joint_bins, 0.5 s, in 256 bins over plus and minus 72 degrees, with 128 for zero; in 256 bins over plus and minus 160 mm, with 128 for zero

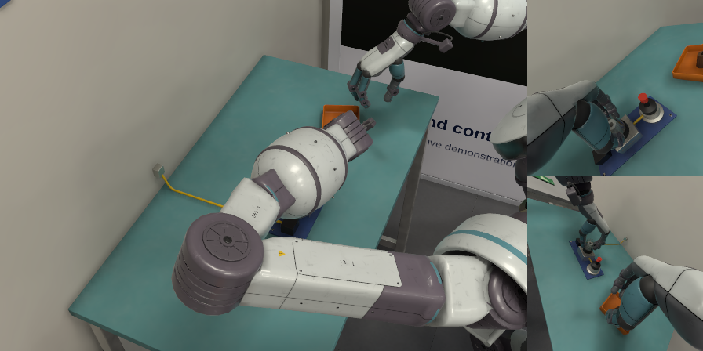R joints 129 56 -73 122 97 -69 8, 629 -102 165, 0 0 -100, 50 86 0, 36, tips 21 30 153, 30 86 154, 5 86 154. L joints -16 127 59 139 68 -78 98, 601 173 83, -1 1 -100, -98 -21 1, 31, tips 22 -32 153, 30 -83 155, 5 -82 154. Torso joints 280. Camera -91 822 1133, 54 -42 -73, -65 -75 -5

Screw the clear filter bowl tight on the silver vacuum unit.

128 128 128 128 128 128 128 77 128 128 128 128 128 128 128 128 128 131 111 123 120 152 172 31 35 128 128 128 128 128 128 128 128 128 128
